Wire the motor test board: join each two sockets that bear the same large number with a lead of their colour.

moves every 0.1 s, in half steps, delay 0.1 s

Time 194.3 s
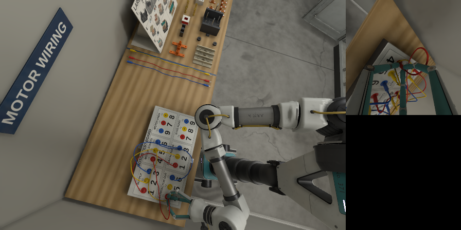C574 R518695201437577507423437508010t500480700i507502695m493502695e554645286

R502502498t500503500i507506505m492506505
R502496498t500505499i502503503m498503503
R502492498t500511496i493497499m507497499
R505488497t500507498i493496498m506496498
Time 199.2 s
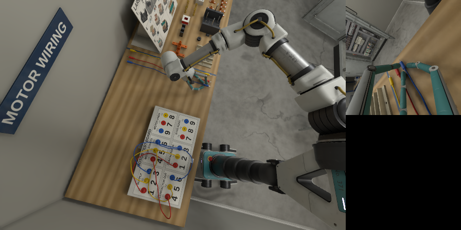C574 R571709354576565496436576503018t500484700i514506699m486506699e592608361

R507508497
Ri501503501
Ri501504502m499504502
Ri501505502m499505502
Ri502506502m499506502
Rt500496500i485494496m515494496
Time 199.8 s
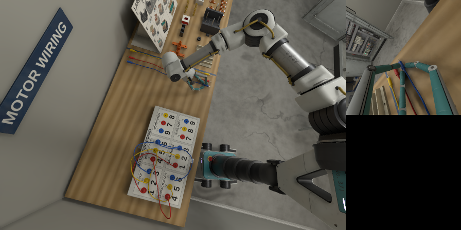C574 R571709354576565496435576503016t500484700i513504698m487504699e591608361

Ri477491491m523491491
Ri481492492m519492492
Ri485497493m516497493
Ri485500495m516501494
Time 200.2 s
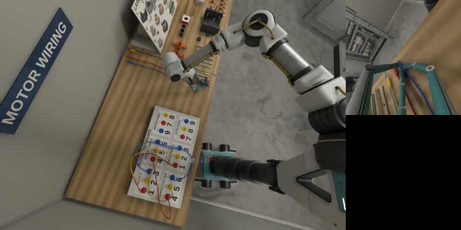C574 R572710354576565496435576503010t500480700i507499696m493499696e591608361

Ri486500495
R500496498
hold
hold
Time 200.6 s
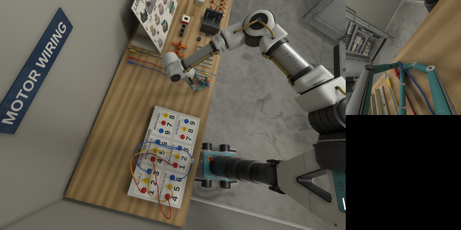C574 R571710354576565496435576503010t500480700i507500697m493501697e591608361

hold
R501484496
R499466494
R496438489502498502500
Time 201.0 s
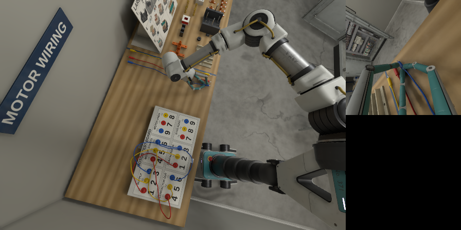C574 R571708354576565496435576503010t500480700i508501697m493501697e592607361

R491412484501496504500
R484386472501490513500
R475372457499484524500
R466372441498474538500e556446527
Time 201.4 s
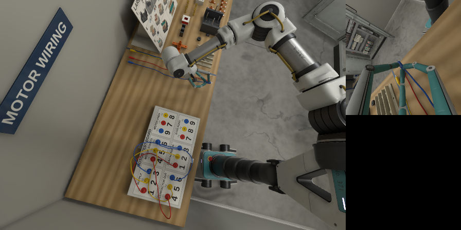C574 R568691350571570500430571500010t500480700i508501697m493501697e598600365

R462384432495468548500
R457402425492462556500
R454418422489460559500
R450432419485460560500
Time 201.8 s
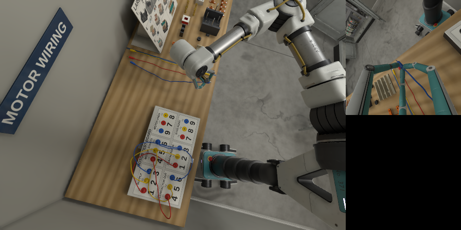C574 R559675339545589510413546481010t500480700i508501697m493501697e609593369

R446442418481460559500
R442452418475460558500
R442462418473458556500
R441470417469458555500
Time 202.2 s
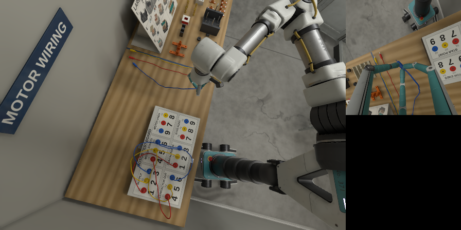C574 R546667325509599505411510456010t500480700i508501697m493501697e616593371

R441474417466458552500
R438480419462458551500
R436484418459458548500
R434488420455458547500
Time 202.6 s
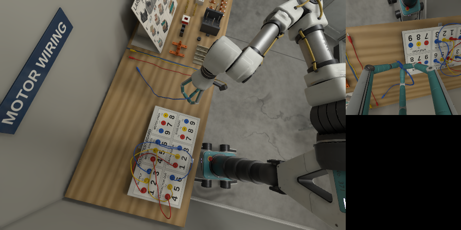C574 R533664309480597483427474436010t500480700i508501697m493501697e624595372

R432492419453460545500
R425496414454462539500
R420506408456466533500
R416528406464472525500
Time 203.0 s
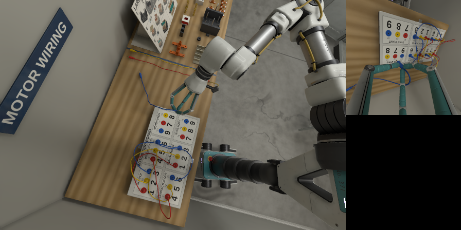C574 R519662293467581452453442434010t500480700i508501697m493501697e623597372

R423554413473480519500e418506484
R450586438485490511500e432510483
R478604469
R498602489498500502500
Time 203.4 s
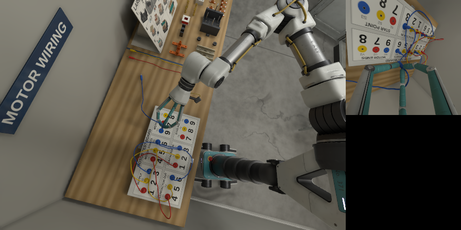C574 R508674281465572440464431438010t500480700i508501697m493501697e610598369

R504584499
R504558499
R502538498
R503520497
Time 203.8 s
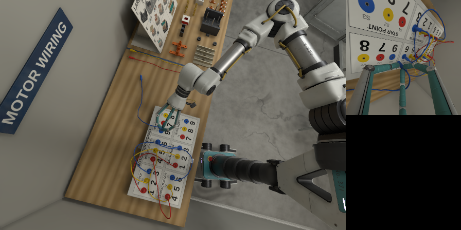C574 R509687281465572439464430438010t500480700i508501697m493501697e608602369

R503508497
hold
hold
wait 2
R502502498506500501500
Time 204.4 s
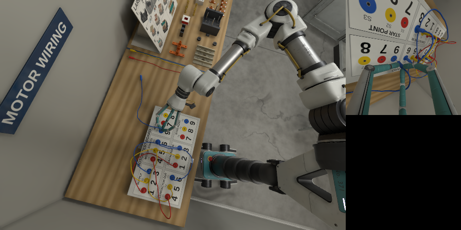C574 R509688281465572439464430438010t500480700i508501697m493501697e608602369

R502508498510500502500
R503512497510500502500
R503512495
R503510497
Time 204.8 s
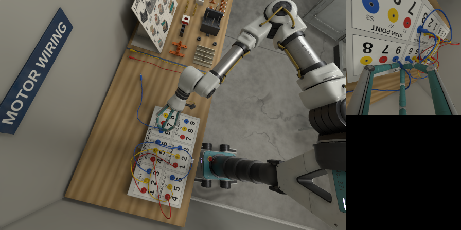C574 R509690281465574443465433435010t500480700i508501697m493501697e607603368

R504508499
R504506499
hold
R503502497
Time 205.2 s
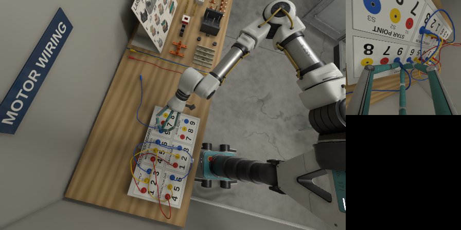C574 R509691281464574443465433435010t500480700i508501697m493501697e607603368

hold
hold
hold
R505508497505502495500
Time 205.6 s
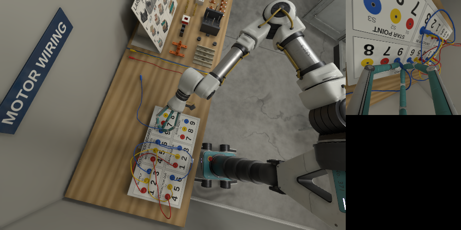C574 R509691281464574443465433435010t500480700i508502697m493502697e607603368

R506518499508504492500
R510532502511506488500e483498494
R511542505510506490500
R515546507508504492500
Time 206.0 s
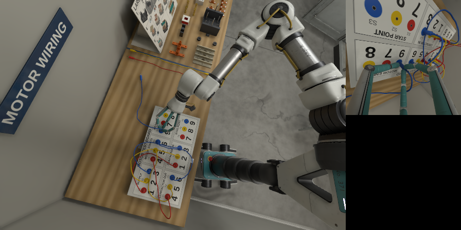C574 R510695282466578448460438433014t500480700i507507697m493508697e605603367

R515548505i485492494m515492494
R515540505i486490495m516491494
R512534503
R503514495i489488496m514489496
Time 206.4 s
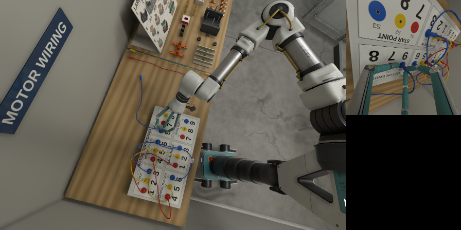C574 R510696283466578448460438433021t500480700i506513697m492514697e605604368

R494494489
R491486486m514489495
R491486486
R496490489
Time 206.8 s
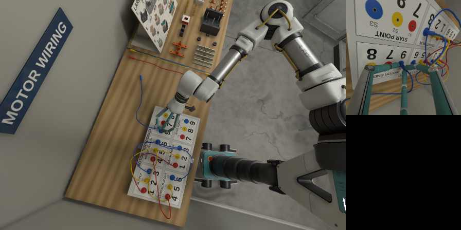C574 R509695282468580449458439432012t500480700i508505697m493506697e603603367

R499492494
Ri488496496m512497496
Ri488495496m512497496
Ri488495496m512496496
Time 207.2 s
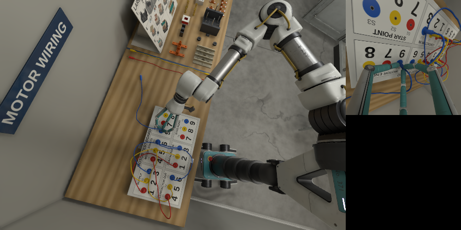C574 R509694281468580449458440432010t500480700i508501697m493502697e602603367

Ri488495496
Ri488495496
Rt500504500i507509503m491508503
Ri509511504m489509504
Ri509512503m489510504
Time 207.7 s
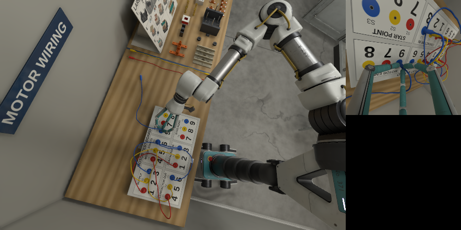C574 R509694281468580449458440432017t500483700i512507699m488507699e602603367

R504496499i504503501m497502501
R507488504i499498499m502499499
R512478511m503497499
R518458520
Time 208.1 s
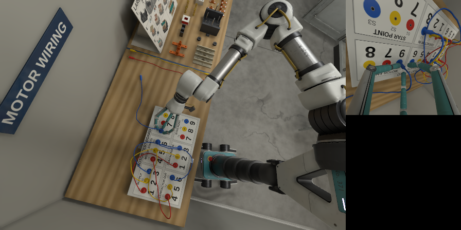C574 R510692283468580449458440432021t500484700i515509700m485509700e604602367

R524434532i499499500
R519408543505498497500
R511388552514492493500
R490392565528486486500
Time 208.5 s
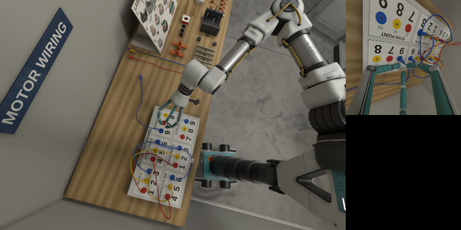C574 R512679289469581451458442430020t500484700i514508700m486508700e612598370

R464418578542478477500e434446475
R448448587556472471500e397444459
R437470589564468471500e374444441
R438484587567468474500e374450431
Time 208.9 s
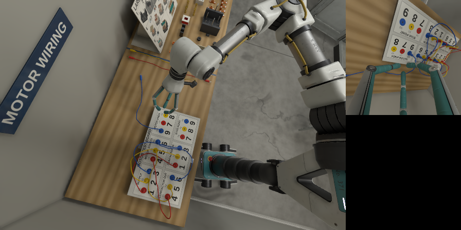C574 R505669308490597477465475410020t500484700i514508700m486508700e598590365

R440490585571468477500
R442498585572468481500
R440504585575468484500
R443516584574468488500
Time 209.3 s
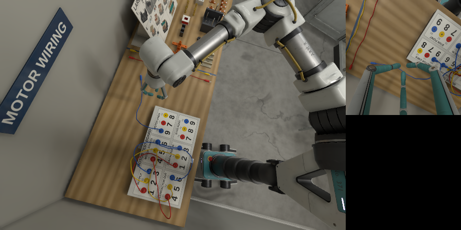C574 R497669323502599511480511403020t500484700i514508700m486508700e579583352

R444526584575468492500
R449540581575468496500e434516438
R454556578576468500500
R458580569571468503500e451562454
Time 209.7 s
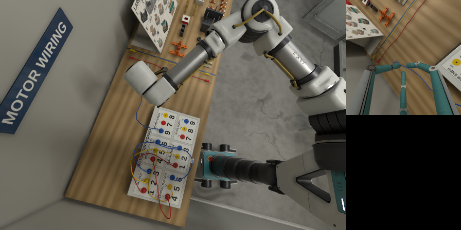C574 R488674341501585552499552415020t500484700i514508700m486508700e567585341

R464606560562470506500e462606467
R474622545546478504500e475624474
R485622530528486504500e481612475
R495604513514492503500e487582477
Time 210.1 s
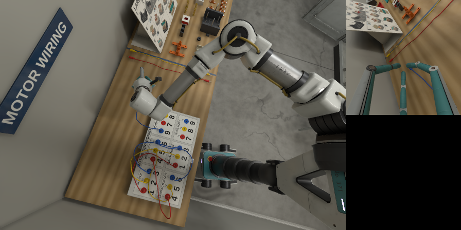C574 R482695352491565575509576435020t500484700i514508700m486508700e561602336

R500576502505496503500e488554479
R502544498
R502520498
R502508498
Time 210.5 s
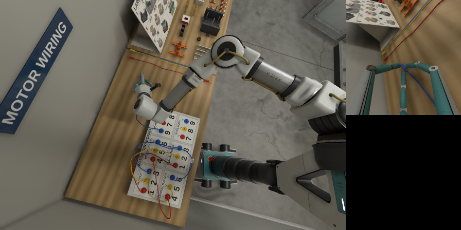C574 R481703352489564576509577437020t500484700i514508700m486508700e560609333

R502500498
hold
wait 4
R502494498
hold
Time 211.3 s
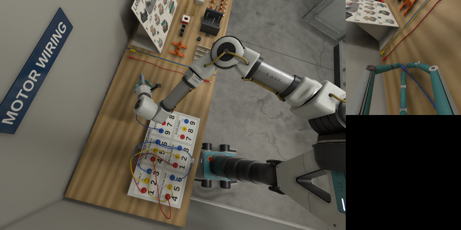C574 R481703352489564576509577436020t500484700i514508700m486508700e560609333

hold
hold
R500500498
R496504501
R490512506
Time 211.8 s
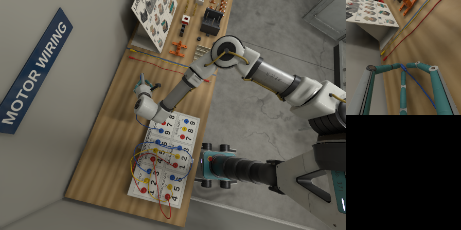C574 R481703352489564576509577436020t500484700i514508700m486508700e560609333

R488518510e496528489
R487524512e498536489
R489526512e500540490
R494520509
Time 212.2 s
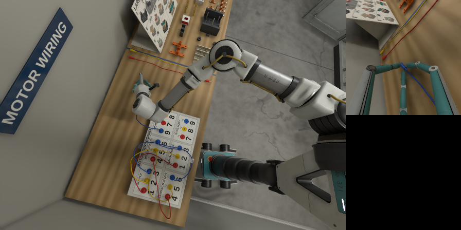C574 R479707355489564576509577436020t500484700i514508700m486508700e559614331

R497514505
R502508500
R502506500
Rm499503501
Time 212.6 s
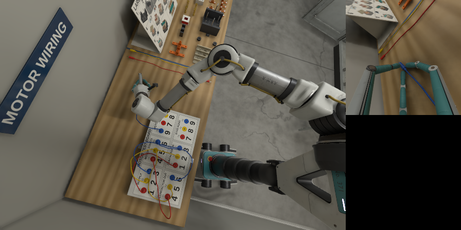C574 R478709355489564576509577437018t500484700i514506699m487506699e559616331

Ri500504501
Ri500505501m499504501
Rt500496500i486495497m513495497
Ri478491491m522490491
Ri482491492m519491492
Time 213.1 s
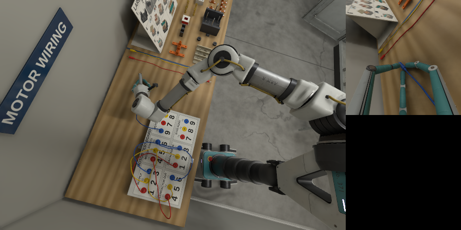C574 R478710355489564576509577436011t500482700i508503698m492503698e560616331

Ri486498494m515497493
Ri487501496m514500495
hold
hold
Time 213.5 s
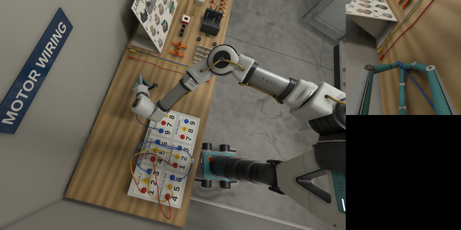C574 R478710355489564576509577436010t500480700i507500697m493500696e560616331

hold
hold
hold
R505482495
R508462492
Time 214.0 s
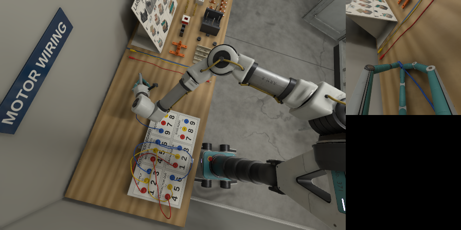C574 R478710355489564576509577436010t500480700i508501697m493500696e560616331

R518432484498500500500
R530408474490502498500
R550394458472504496500
R567392445454508494500e555426576
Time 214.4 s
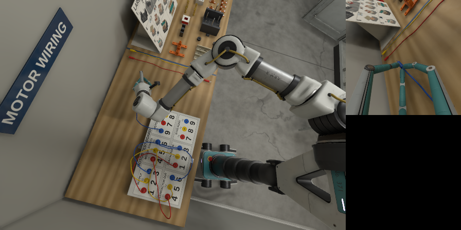C574 R482697351490569572509573432010t500480700i508501697m493501696e564608338

R577404439438510492500e574432584
R581420438428512490500e584446582
R582438436420512490500e593464580
R584450435418512492500e600478575
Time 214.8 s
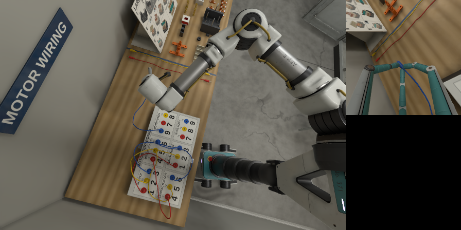C574 R496684339496591541507541409010t500480700i508501697m493501696e577597353

R587458433417512494500e601488570
R588466434417512496500e607498565
R590474434417512496500e612506560
R588480434416512498500
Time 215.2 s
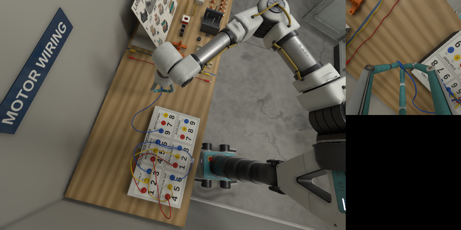C574 R511679325499600494501494400010t500480700i507501697m493501696e596596364

R591482430416512500500
R594484427418512502500
R602486418428510502500
R608488411440508503500
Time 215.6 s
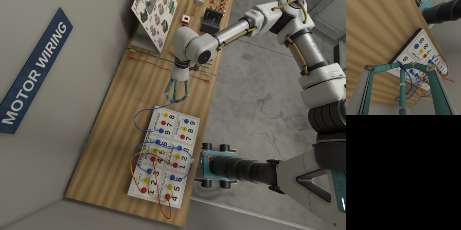C574 R526675310496586449495449414010t500480700i507501697m493500696e617599371

R601508412461506502500
R587528421
R557552447
R528564474
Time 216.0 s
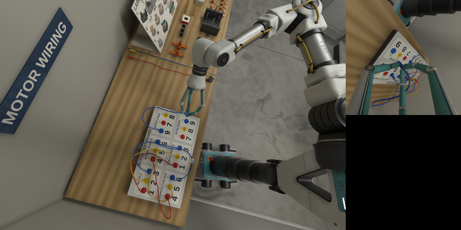C574 R541678295494576436494435424010t500480700i507501697m493500696e629600373

R508560492
R502546498
R500524498
R502510498500500500500
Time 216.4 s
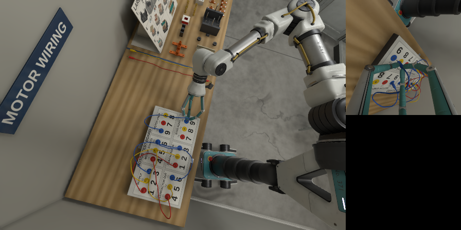C574 R542688294494576435494435424010t500480700i507501697m493500696e628602373

hold
hold
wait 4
R502504498499500504500
R502508498498500508500
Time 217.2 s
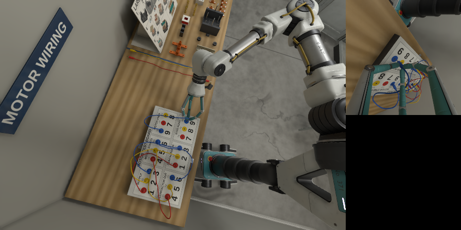C574 R542688295494576435494435424010t500480700i507501697m493500696e627602373

R504514499
R504512499
R502512498
R502510498
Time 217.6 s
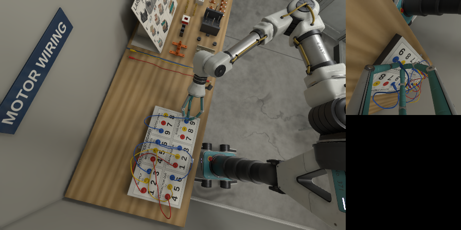C574 R542690295492575435496434425010t500480700i507501697m493500696e628602373

R502506498
R502504498
hold
hold
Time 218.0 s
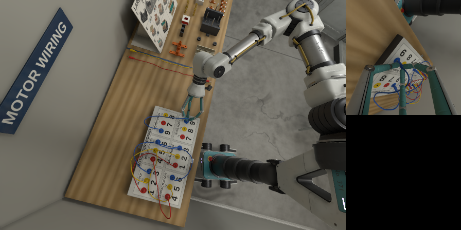C574 R542691295492575435496434425010t500480700i507501697m493501697e628603373

hold
R504508499504502499500
R504516501509504496500
R507528504511506494500
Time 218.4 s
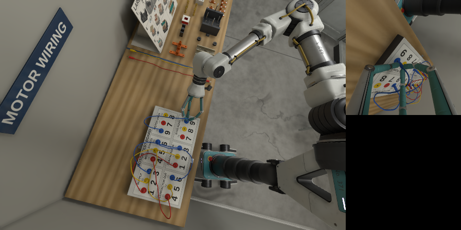C574 R542692295492576436495435424010t500480700i507502697m493502697e628603373

R509536506512506492500
R511540507
R511538507
R511534505
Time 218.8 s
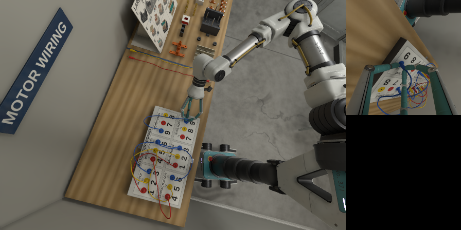C574 R543696297492579440491439421017t500480700i507511697m492510697e627603373

R508528500503502497500m512490496
R504510493i490489497
R500494484
R496486481
